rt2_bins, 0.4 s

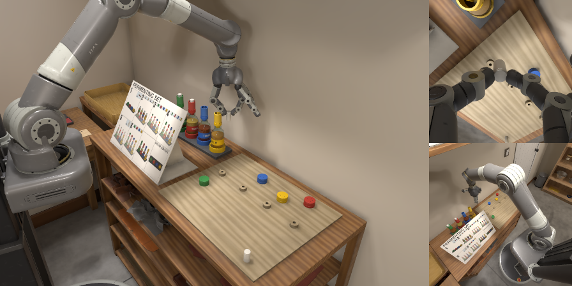R 694 152 248, 5 -2 -100, 88 -48 5, 12, tips 0 -19 175, 30 96 176, 0 16 177, -30 107 171. Base. Camera 140 -897 796, 37 78 -50, 91 -42 1

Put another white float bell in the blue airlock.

0 117 205 140 128 128 121 254 128 128 128 128 128 128 128 128 128 128 128 128 128 128 128
